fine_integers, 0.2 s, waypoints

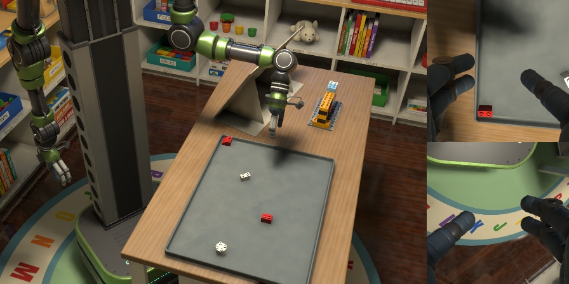R -78 -252 627, 38 8 -92, 90 19 39, 45, tips 0 -32 145, 12 30 147, -12 30 147. L 409 362 911, -1 2 -100, 59 -80 -2, 45, tips 0 32 145, 12 -31 147, -12 -31 147. Base. Camera 1347 -600 1989, -61 45 -65, 59 81 1
-7762,-25246,62669,18051,22158,4442,4486,0,-3163,14548,1151,3033,14664,-1151,3033,14664,40856,36169,91060,-29664,-9758,74,4520,0,3159,14525,1151,-3077,14680,-1152,-3065,14654,0,0,0

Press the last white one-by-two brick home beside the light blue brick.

-7785,-25192,62686,18048,22097,4504,4537,0,-3247,14523,1152,3067,14670,-1151,3067,14670,42274,29387,88571,-30876,-5623,27,4471,0,3144,14581,1151,-3053,14675,-1151,-3099,14661,5,-4,6
